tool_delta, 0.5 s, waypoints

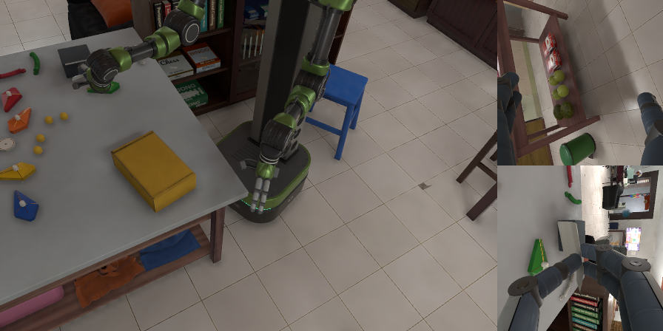R -491 931 1136, -61 37 70, -23 -93 29, 0, tips 0 -6 144, 12 7 146, -12 7 146. L 117 1029 680, -21 61 -76, 3 78 62, 126, tips 0 75 145, 12 -74 146, -12 -74 147. Base. Camera 1886, 7 77 63, 100 -9 0

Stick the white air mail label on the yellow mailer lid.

R499501502500500500500t500506498i500493496m500494497 L501500497500500500499t500500501i500501500m500500500 B527518531
